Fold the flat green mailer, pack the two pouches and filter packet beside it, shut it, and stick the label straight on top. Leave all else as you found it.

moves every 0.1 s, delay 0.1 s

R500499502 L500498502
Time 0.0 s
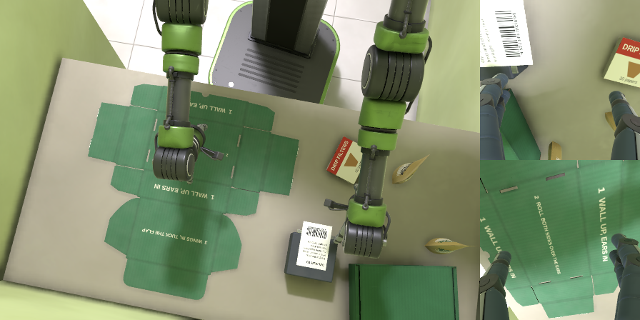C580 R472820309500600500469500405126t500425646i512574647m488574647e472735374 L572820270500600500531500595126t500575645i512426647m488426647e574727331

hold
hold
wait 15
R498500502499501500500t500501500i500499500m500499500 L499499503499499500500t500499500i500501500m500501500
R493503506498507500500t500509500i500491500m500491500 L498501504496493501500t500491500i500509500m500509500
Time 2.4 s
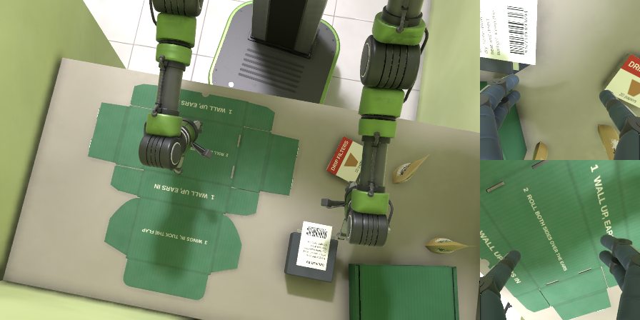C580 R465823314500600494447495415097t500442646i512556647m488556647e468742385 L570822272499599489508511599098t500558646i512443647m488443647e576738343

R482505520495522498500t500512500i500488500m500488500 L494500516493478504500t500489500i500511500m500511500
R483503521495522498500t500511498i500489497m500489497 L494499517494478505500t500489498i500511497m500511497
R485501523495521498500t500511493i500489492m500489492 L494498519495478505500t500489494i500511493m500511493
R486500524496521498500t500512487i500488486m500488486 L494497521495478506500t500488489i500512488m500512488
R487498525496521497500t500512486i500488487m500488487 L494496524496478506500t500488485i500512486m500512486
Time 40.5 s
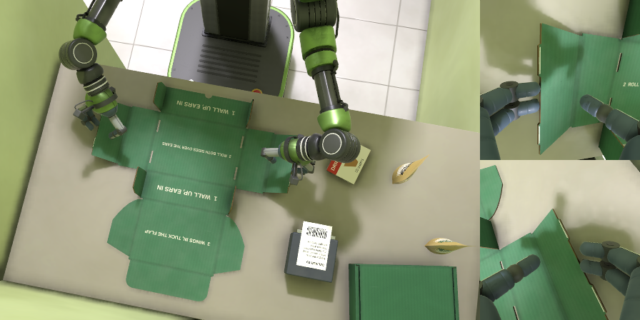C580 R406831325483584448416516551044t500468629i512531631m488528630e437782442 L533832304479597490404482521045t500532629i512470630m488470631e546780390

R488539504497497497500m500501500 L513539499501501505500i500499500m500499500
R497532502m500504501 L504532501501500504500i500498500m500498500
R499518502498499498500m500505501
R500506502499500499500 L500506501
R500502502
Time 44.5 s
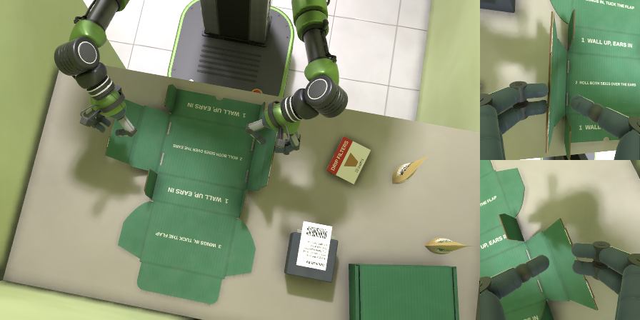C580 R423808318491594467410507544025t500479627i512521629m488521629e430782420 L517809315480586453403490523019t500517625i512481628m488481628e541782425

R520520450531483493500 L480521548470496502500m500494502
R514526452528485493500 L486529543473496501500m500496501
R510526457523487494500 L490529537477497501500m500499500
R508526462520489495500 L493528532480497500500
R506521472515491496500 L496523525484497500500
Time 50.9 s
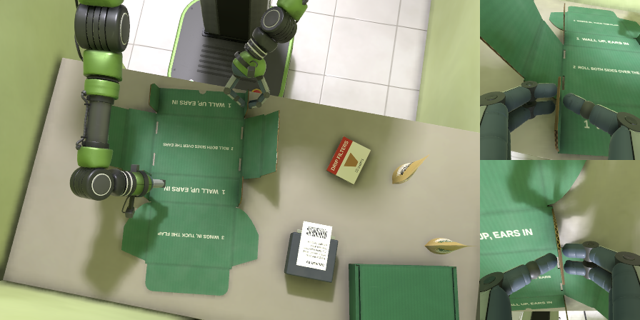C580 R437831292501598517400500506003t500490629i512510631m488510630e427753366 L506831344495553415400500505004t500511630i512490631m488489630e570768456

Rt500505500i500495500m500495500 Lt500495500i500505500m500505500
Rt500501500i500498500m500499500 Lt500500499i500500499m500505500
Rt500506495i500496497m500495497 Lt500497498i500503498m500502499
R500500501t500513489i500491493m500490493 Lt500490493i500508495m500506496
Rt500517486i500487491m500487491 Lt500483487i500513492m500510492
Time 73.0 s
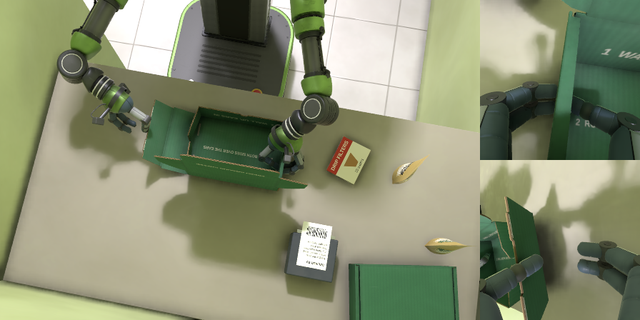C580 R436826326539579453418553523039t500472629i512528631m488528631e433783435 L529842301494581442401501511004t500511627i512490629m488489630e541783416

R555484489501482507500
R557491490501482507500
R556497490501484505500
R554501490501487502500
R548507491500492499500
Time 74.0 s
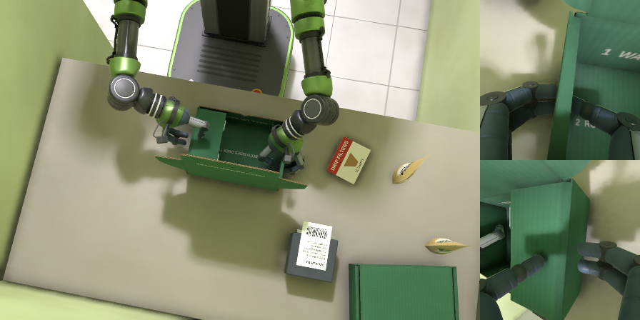C580 R472828320543583465411546501038t500472629i512528631m488528631e433782425 L530842301494581442401500511004t500511627i512490629m488489630e541783416

R508517495498511530500t500497502 Lt500490493i500508497
R503515491495512531500
R500515486492512529500
R498517482490511525500t500501500
R497519480489508519500t500501499i500497499m500497499
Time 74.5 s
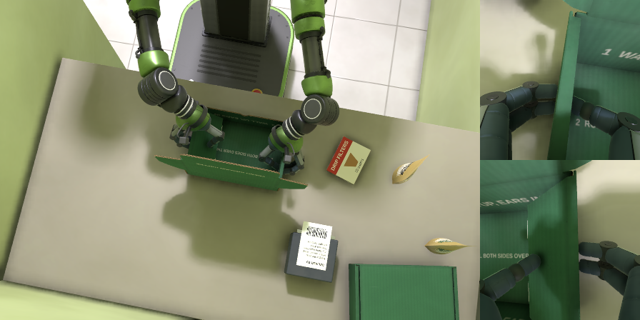C580 R473836316500590456401507515043t500468631i512529631m488528630e435782427 L530842301494581442401500511004t500511627i512490629m488489630e541783416

R497520481489506513500t500508497i500493498m500493498
R496515487492503508500t500514494i500488496m500488496
R496510494496502504500t500518491i500486494m500485494
R496505498499501502500t500513493i500487495m500487495
R497503500t500512494i500485496m500484496
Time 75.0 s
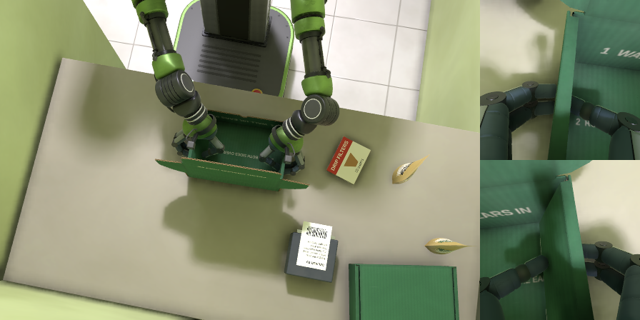C580 R470841311486584447402497520021t500483624i512521627m488521627e436782425 L530842301494581442401501511004t500510627i512490630m488489630e541783416

R498502500501501501500t500507497i500486497m500485497
R497501501t500507498
R497502501t500508498i500487497m500487497
R496502501502500501500t500509497
R496502501t500511496i500487496m500487496
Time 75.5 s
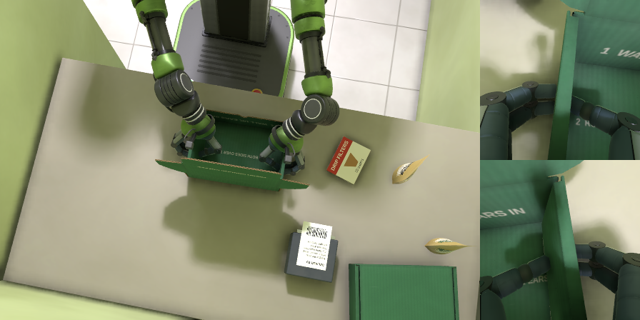C580 R469840311485584448402495521018t500482625i512516628m488517628e436782426 L530842301494581442401501511004t500510627i512490630m488489630e541783416

R495503501502500500500t500512495m500487495
R495503501500497495500
R495502501499494490500
R496502501498491486500
R496502501498490483500
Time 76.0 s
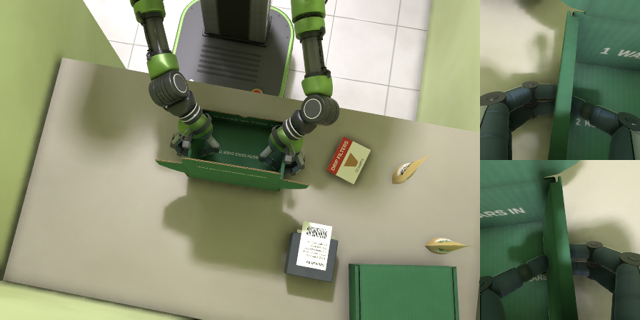C580 R469840311494585447401503516017t500480627i512514629m488514628e435782427 L530842301494581442401501511004t500510627i512490629m488489630e541783416

R496501500498489482500t500515492i500490495
R497501500498489482500
R497500500497489481500
R497500500497489482500t500517490i500492497m500491497
R498499500497492486500t500518490i500491498m500491498
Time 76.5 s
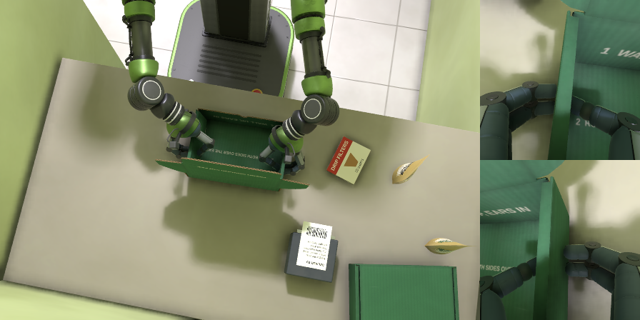C580 R469840311522582446404526501014t500480628i512512626m488512626e434782426 L530842301494581442401501511004t500510627i512490629m488489630e541783416

hold
Rt500515491i500493499
Rt500509495i500494500m500493500
Rt500511494i500493499m500492499
Rt500513492i500492498m500491498
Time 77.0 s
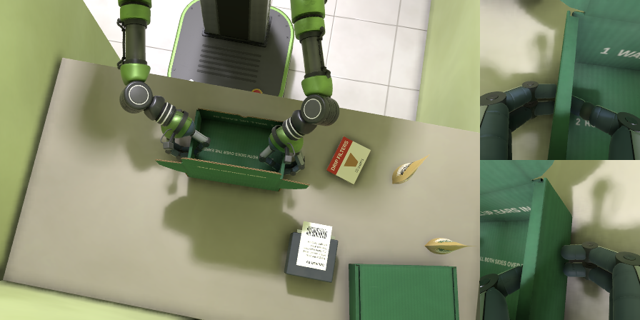C580 R468840311529579446405533497008t500485628i512510627m488510627e433782425 L530842301494581442401501511004t500510627i512490630m488489630e541783416

R501499500499502503500t500511493i500494498m500493498
R501499499498507510500t500509494i500495499m500494499
R502499499496511516500t500508495i500496500m500495500
R501499498495513519500t500507496i500497500m500496500
R501499498494514521500t500506496i500498500m500497500
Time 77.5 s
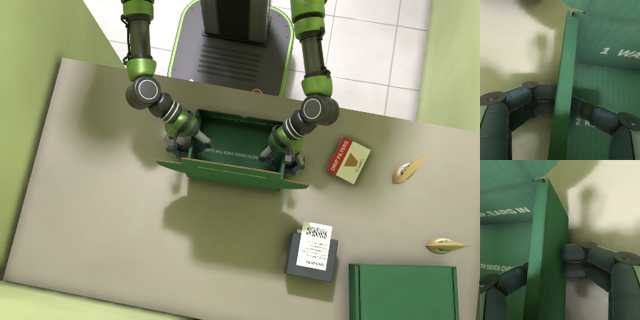C580 R468840311512581442402518505007t500486628i512509628m488510628e434783428 L530842301494581442401501511004t500510627i512490630m488489630e541783416

R501499497494515522500t500505497
R501498497494513518500t500506498i500496499m500495499
Rt500504499
R500498498497504505500
Rt500504499i500495498m500494498 Lt500490495m500510494
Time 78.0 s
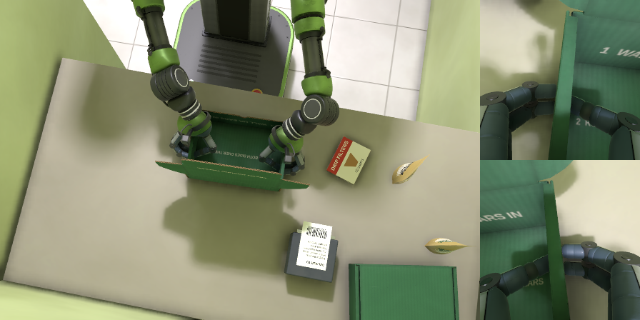C580 R467840310486576437402498520005t500487627i512509630m488509629e434783430 L530842301494581442401501511004t500510627i512490630m488489630e541783416

hold
Ri500495497
R500500500t500504499
R500504500t500503499i500495497m500495498
R500508500
R500512500t500502500i500496498
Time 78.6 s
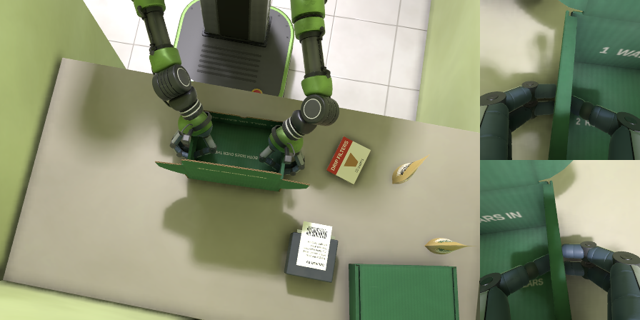C580 R467840310485576436402497520005t500487628i512509630m488509629e434783430 L530842301494581442401501511004t500510627i512490630m488489630e541783416

R500516500
R500520500t500501501m500496499
R500524500500499500500t500503498i500497499m500496500
R500523500500499500500
Rt500503498
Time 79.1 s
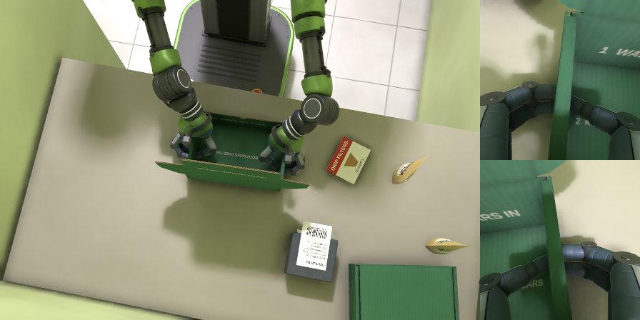C580 R468841310486577438402498520005t500488628i512509629m488510629e435782429 L530842301494581441401501511004t500510627i512489630m488489630e541783416

R499521501
hold
hold
R500517499t500502499i500497499m500497499 L498504500t500493496i500507497m500508496
R500513498t500501500i500499500m500499500 L498503500t500498499i500503499m500503499
R500510497t500499500i500501500m500501500 L498501499t500501500i500499500m500499500
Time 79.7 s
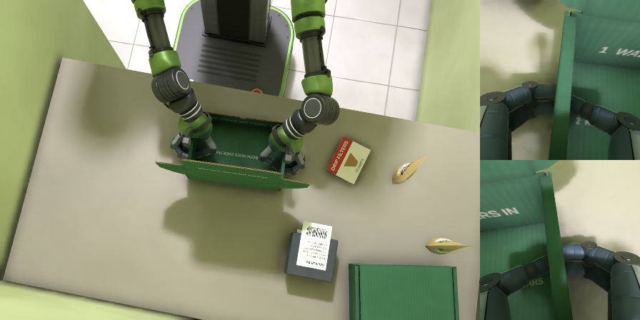C580 R468842310486578439402498520005t500488627i512510629m488510630e435783428 L530842301494581442401501511004t500510627i512489630m488489630e541783416

R501506496t500498500i500502500m500502500 L498500498t500502500i500498500m500498500
R501503495t500496500i500503500m500503500 L498499497t500503500i500497500m500497500
R501497495t500499500i500499500m500499500 L498495497t500500499i500501500m500500499
R501482500t500495500i500505500m500505500 L499480502503503499500t500505500i500495500m500496500
R501463507t500492501i500510500m500510500 L501463508507506498500t500510501i500490500m500490500
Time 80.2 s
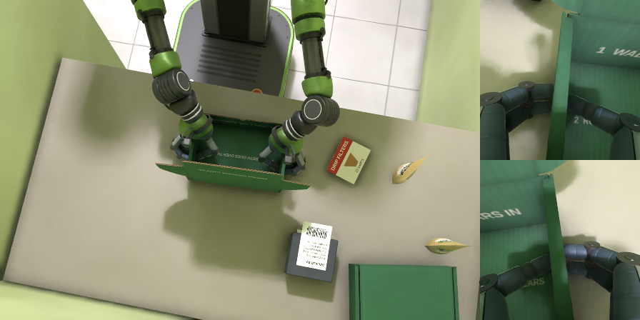C580 R468840309486577438402498519011t500484628i512513630m488513631e435783429 L529840301493582443401500512011t500513627i512486631m488485631e541783416

R502446514i500512500m500511499 L502447514510509497500t500510502i500488500m500489500
R502436518i500508501m500507500 L501440518512510496500t500505502i500496500m500496500
R501431517t500497501 L490445522513510495500t500509501i500492500m500493500
R501428512 L476455525514511495500t500516507i500487506m500487506
R500426507 L458469529514511495500t500520515i500480515m500480515
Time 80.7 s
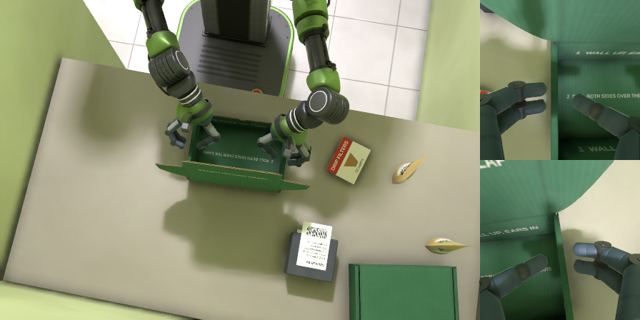C580 R469818314486576437402498519029t500477629i512523631m488523630e433783434 L528821307491589455403502524033t500525630i512475631m488475631e541783413

R499424503 L445479532514511495500t500524514i500476514m500476514
R499422502 L437484535514511495500t500522509i500477509m500477509
R499421502 L433487537514511496500t500517503i500484503m500484503
R499421502 L432488537514511496500t500511501
R500421501 L435489535513511496500
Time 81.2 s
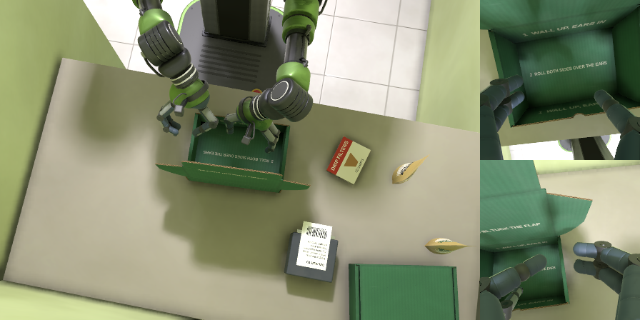C580 R469787315486576437402498519030t500476629i512523631m488523630e435783428 L505813320492596475408502538096t500556645i512443646m488444646e541783409

R500421501 L453492526510508497500m500498500
R500425501
R500446501
R500470502
hold
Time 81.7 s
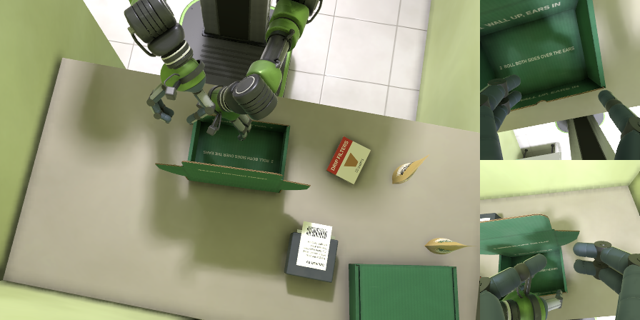C580 R469758315486576437402498519030t500476629i512523631m488523630e441779409 L490811327493599486411501546102t500560645i512442646m488441646e538782404

hold
hold
hold
hold
hold
R499500501
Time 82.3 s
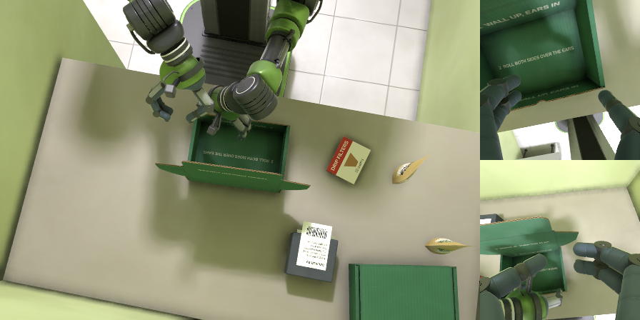C580 R469757315485576437402498520030t500476629i512523631m488523630e442779408 L490811327493599486411500546102t500560645i512442646m488441646e538782404

L501500500
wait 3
R500499501 L500499501
R500495501e500496500 L500495501e500496499
R500488501e500489500 L500488501e500489499
R500479502e500480499 L499479501e500481499
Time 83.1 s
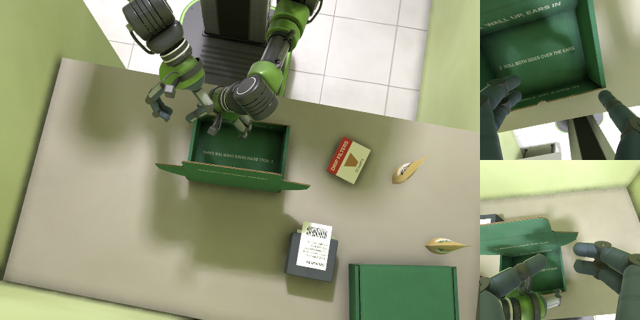C580 R468757315485576437402498520030t500476629i512523631m488523630e441779408 L491810327493599486411500546102t500560645i512442646m488441646e538782404

R500471502e501474497 L500471501e499475498
R500467502e501471496 L500467502e499473498
R500467501e501471496 L500467501e499472498
R500469501e500471497 L500469501e500472499
R500471501e500472499 L500471501e500472499
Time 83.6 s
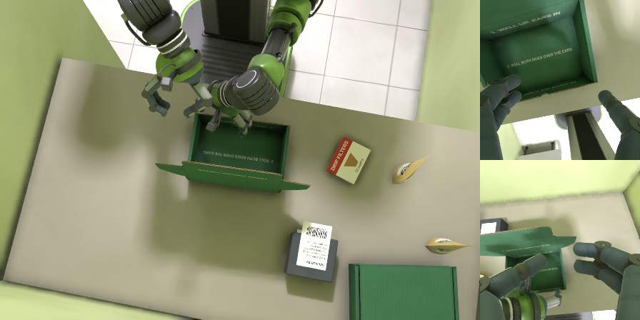C580 R468745315486576437402498520030t500476629i512523631m488523630e442767407 L490798327493599486411500546102t500560645i512442646m488441646e538770403

R500473501e499472501 L500473501e500472500
R500473501e499472501 L500473501e500472500
R500476501e499473503 L500476501e500472501
R500481501e498477505 L500481501e501476501
hold
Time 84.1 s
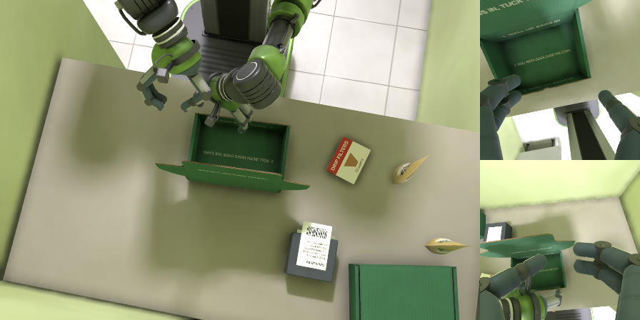C580 R468734315486576437402498520030t500476629i512523631m488523630e442756408 L491788327493599486411500546102t500560645i512442646m488441646e538759404

hold
hold
hold
hold
R500499502 B500504500
B500513500
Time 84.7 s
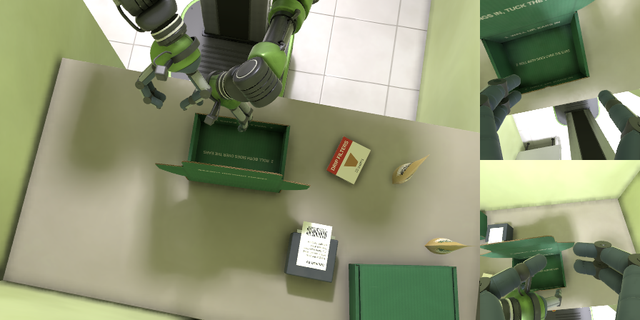C580 R469733315486576437402498520030t500476629i512523631m488523630e442754408 L491786327493599486411500546102t500560645i512442646m488441646e538758404

B500524500
L504500500500500501500 B500534501
L506500500 B500543501
B500550501
B500555501
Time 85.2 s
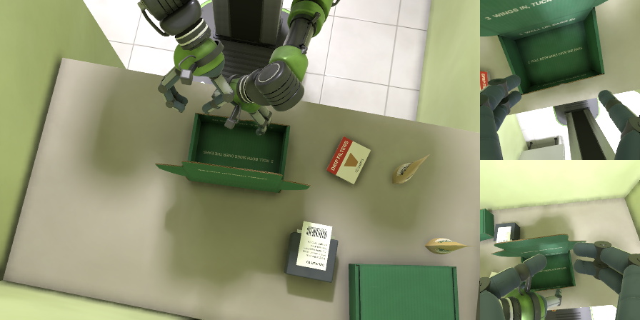C580 R485733312486576437402498519030t500476629i512523631m488523630e462754404 L507786324493599486411500546102t500560645i512442646m488441646e558758400

B500559501
B501561501
B501560501
B500558501
B500555501
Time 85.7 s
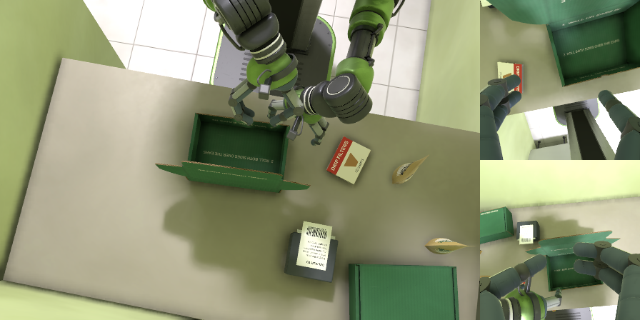C580 R518733305486576437402497519030t500476629i512523631m488523630e494754398 L540786318493599486411500546102t500560645i512442646m488441646e590758394

B500549501
B500542501
B500533501
B500523501
B500512500
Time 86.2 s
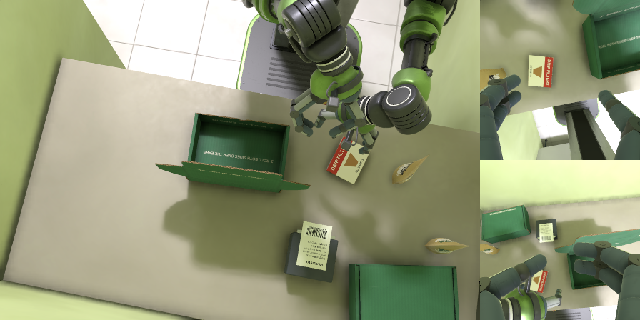C580 R543733301486576437402497519030t500476629i512523631m488523630e515754394 L564786313492599486411499545102t500560645i512442646m488441646e611758391

hold
hold
hold
hold
hold
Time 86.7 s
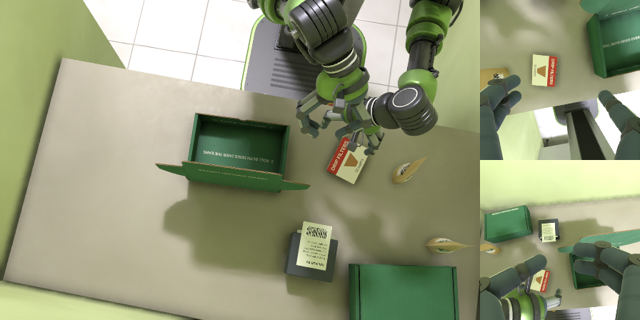C580 R542733301486576437402498519030t500476629i512523631m488523630e515754394 L564786313493599486411500545102t500560645i512442646m488441646e612758390

L509521499
L514542497
L518559496
L520564495
L521566495
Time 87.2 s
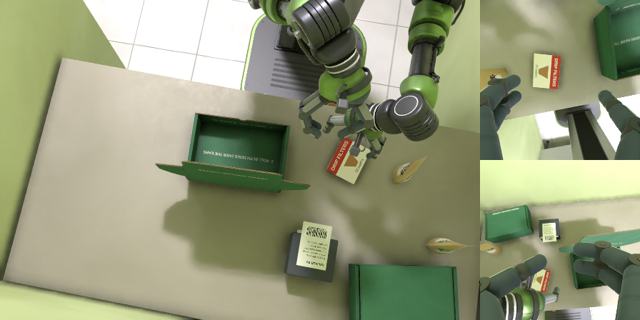C580 R544733301486576437402497519030t500476629i512523631m488523630e516754394 L569799312493599486411500545102t500560645i512442646m488441646e614758393

L521566495
L519563496
L516559496499501500500
L511553498
L506545500
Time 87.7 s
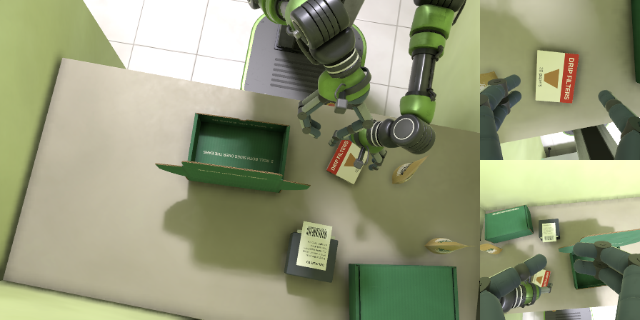C580 R544733301486576437402498519030t500476629i512523631m488523630e516754394 L577825310492599486411499546102t500560645i512442646m488441646e614758393

L502530501
hold
hold
L500501501
hold
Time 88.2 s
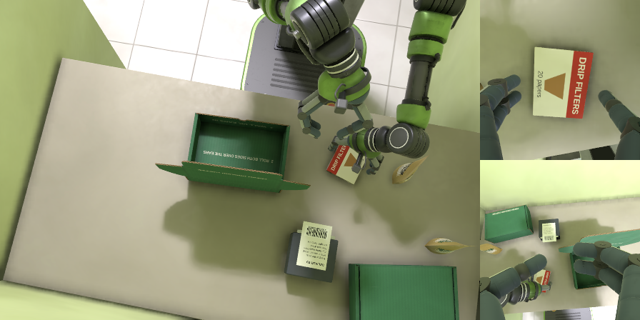C580 R543733301486576437402498519030t500476629i512523631m488523630e516754394 L578835310492599486411500546102t500560645i512442646m488441646e614758391

hold
L500506501
L500512501
L500517501
L500518501
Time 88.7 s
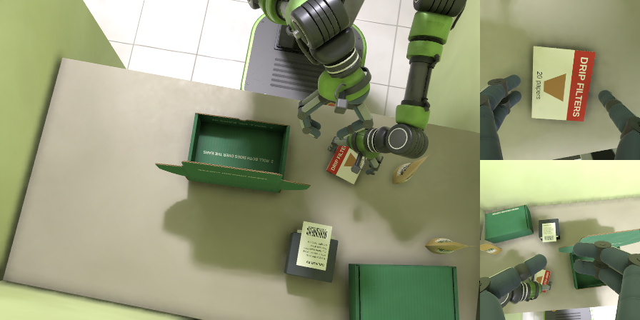C580 R543733301486576437402498519030t500476629i512523631m488523630e516754394 L578838309493599486411500546102t500560645i512442646m488441646e614758390

L500514501
hold
hold
Lt500495500i500505500m500505500
Lt500487500i500513500m500513500
Lt500487500
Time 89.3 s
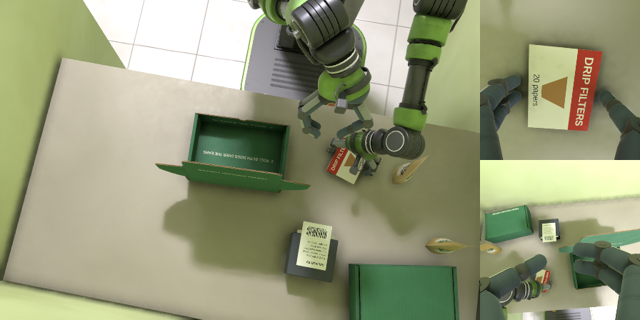C580 R543733301486576437402498519030t500476629i512523631m488523630e516754394 L578842309493599486411500546098t500558645i512444646m488442646e613757389

Lt500498500i500502500m500503500
Lt500496501i500503501m500504501
Lt500492501i500507501m500506501
L500498501t500489500i500509500m500509501
L500488501
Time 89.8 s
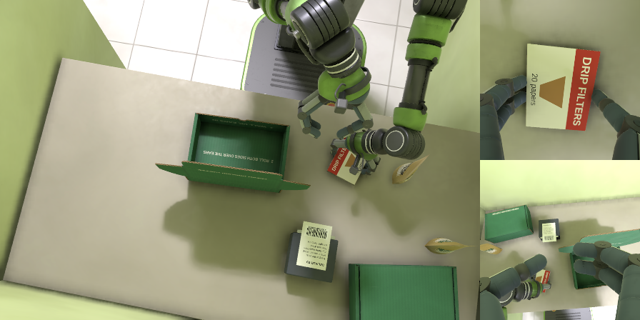C580 R543733301486576437402498519030t500476629i512523631m488523630e516754394 L578842310493599486411500546081t500548646i512451647m488450647e613757389

L500476501i500509499
L500467501i500508500
L500465501m500507500
L500474501
hold
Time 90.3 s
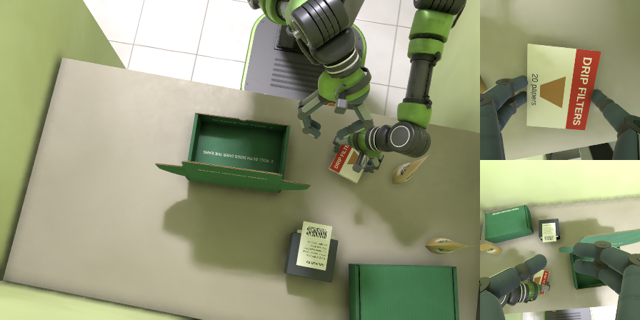C580 R543733301486576437402498519030t500476629i512523631m488523630e516754394 L578831310493599486411500546080t500548646i512452647m488452647e614758392

L500494501
hold
hold
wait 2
L499499501
hold
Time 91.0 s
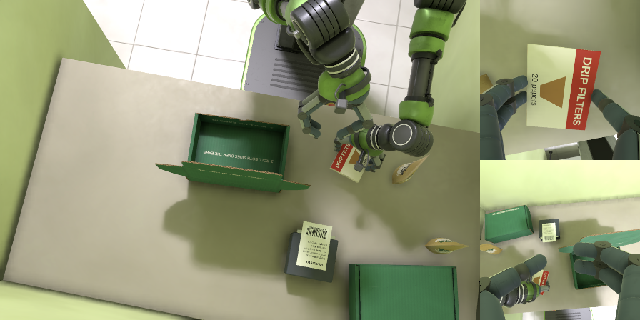C580 R543733301486576437402498519030t500476629i512523631m488523630e516754394 L578830310493599486411500546080t500548646i512452647m488452647e614758393

L499499501
L499499501
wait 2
L485481499500496500500
L470463497500492500500
L455453496500490500500
L447456498500489501500
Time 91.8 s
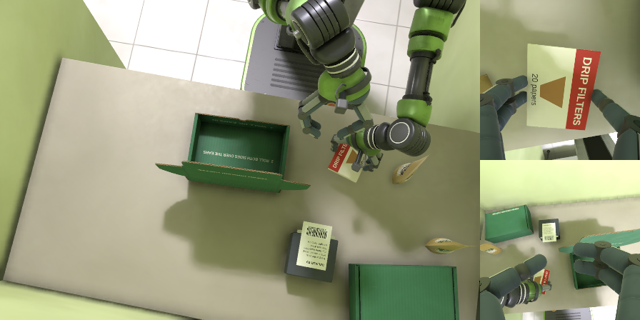C580 R544733301486576437402497519030t500476629i512523631m488523630e516754394 L574825309493599486410500543080t500548646i512452647m488452647e614758393

L440467502500489501500
L435478505500489501500
L430488508500489501500
L427494509500489501500
L425498511500489501500
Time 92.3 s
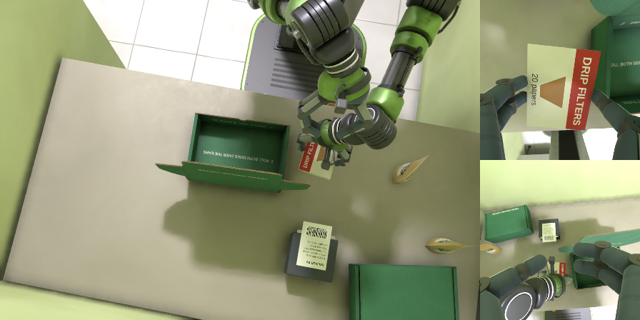C580 R543733301486576437402497519030t500476629i512523631m488523630e516754394 L547812309496599485404500527080t500548646i512452647m488452647e608757387

L425499511500489501500
L425499511500488502500
L425499511500488502500
L425499511500489501500
L429499511500490501500
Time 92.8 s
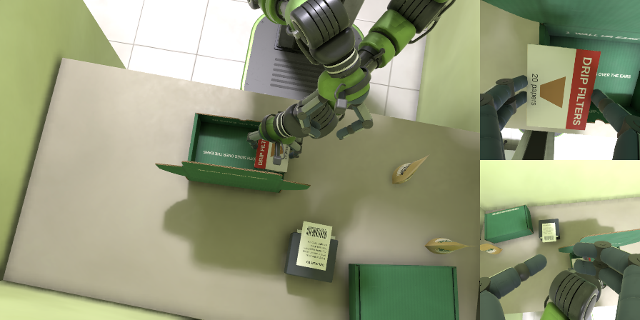C580 R543733301486576437402498519030t500476629i512523631m488523630e516754394 L517812312498599485401499511080t500548646i512452647m488452647e594753379

L449498508500493501500
L472498506
hold
hold
hold
